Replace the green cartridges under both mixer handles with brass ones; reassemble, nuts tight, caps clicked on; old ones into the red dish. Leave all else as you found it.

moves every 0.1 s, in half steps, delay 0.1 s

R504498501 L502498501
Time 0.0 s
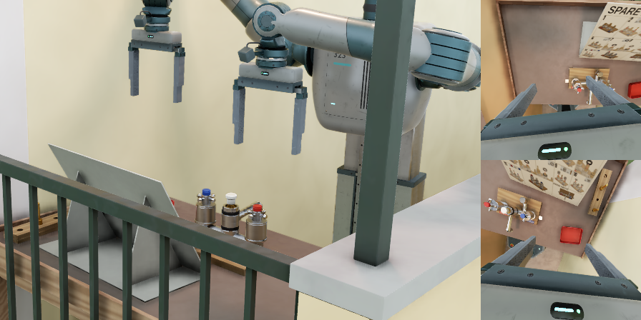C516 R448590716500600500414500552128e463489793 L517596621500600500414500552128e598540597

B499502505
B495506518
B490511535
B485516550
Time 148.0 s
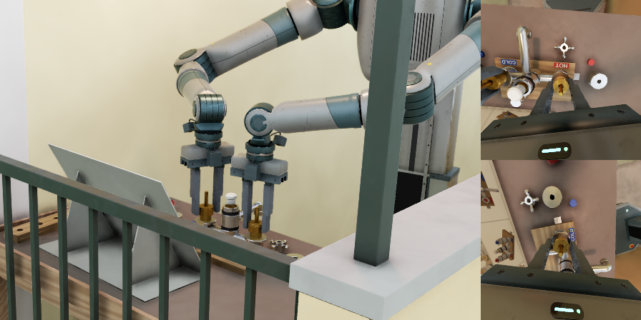C516 R485656684500600500581500558048e472576767 L516656656500600500582500443039e599569647

R502496501500358500500 L504498501500642500500
R504496501500360500500 L504498501500642500500
R504496501500360500500 L504498501500642500500
R502498499500360500500 L504498501500640500500
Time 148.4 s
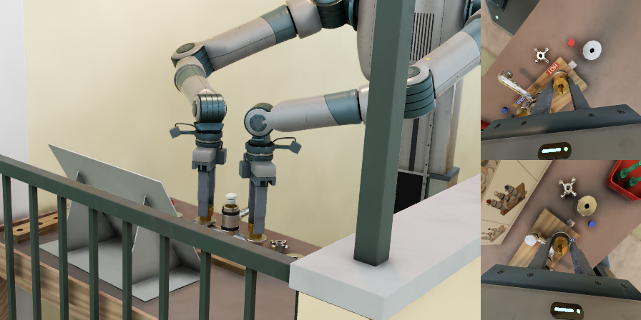C516 R485656684500600500511500599048e470571766 L515656657500600500513500401039e598566646

R502498501500360500500 L504498501500640500500
R502496501500360500500 L504498501500640500500
R502496501500366500500 L504498499500642500500
R502496499501400502500 L504498499500642500500
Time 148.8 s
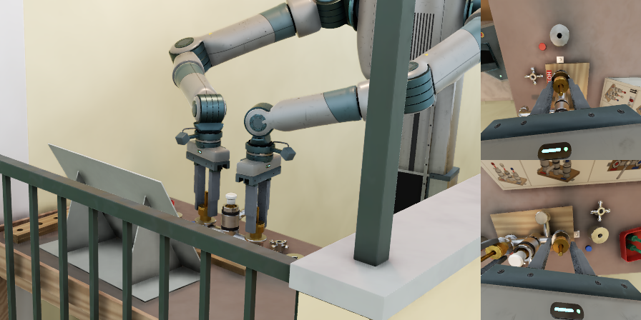C516 R485656684500600500442500582048e469568765 L516656657500600500444500417039e597564646

R502498499501442502478 L504498499500642500500
L504498499500640500500
R502498501500500500500 L504498499500640500500
R502498501500544500500 L504498499500642500500
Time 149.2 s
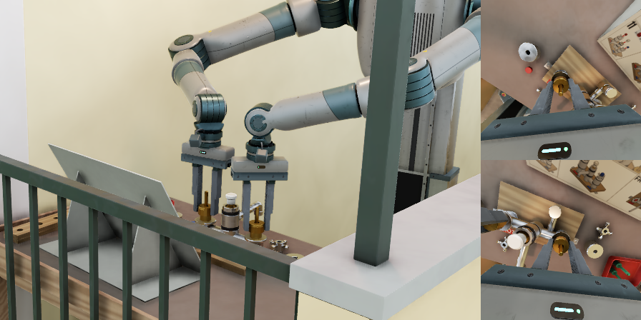C516 R484656684500600500412500548039e468566764 L516656657500600500400500496039e596561645

R502498501500590500500 L504498499500642500500
R502498501500624500500 L502498499500642500500
R502498501500638500500 L502498499500634500500
R502498501500642500500 L502498499500598500500
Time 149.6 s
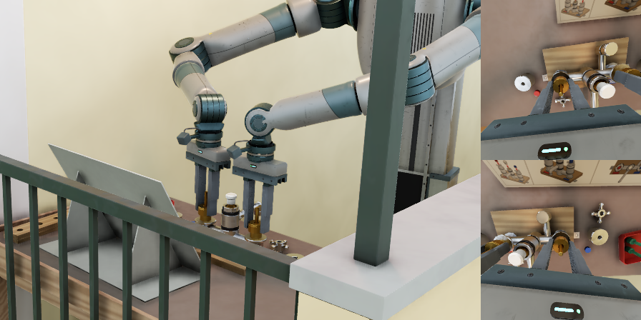C516 R485656684500600500447500585039e469568765 L516656657500600500430500572039e596560645

R502498501500642500500 L502498499500558500510
R502498501500642500500 L502498499500524500509
R502498501500640500500 L502498501500500500500
R502498501500640500500 L502496501500454500500
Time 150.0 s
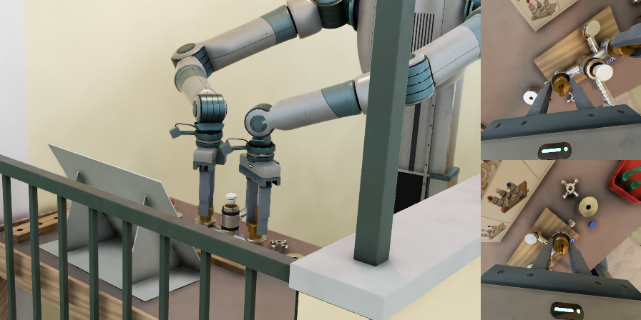C516 R485656684500600500528500596039e471572766 L516656656500600500459500591048e595559645

R502498501500640500500 L502496501500410500500
R502498501500642500500 L502496501500376500500
R502498501498642501500 L504498501500364500500
R502498501498642501500 L505498503500360500500e503518505
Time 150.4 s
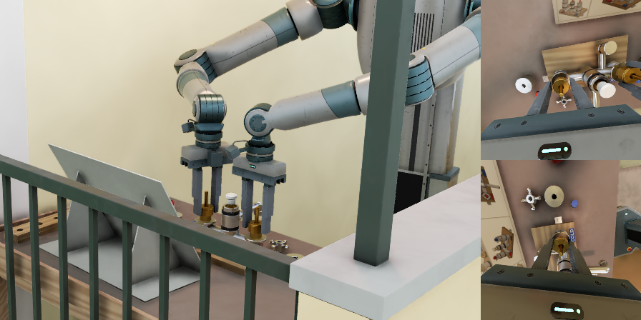C516 R484656684500600501590500544039e473576767 L516656656500600500419500559048e595559645

R502498501498642501500 L505498503498358501500
R502498501498640501500 L503498503498358501500
R502498501498640501500 L502496501498358501500
R502498501498640501500 L502496499501360502500
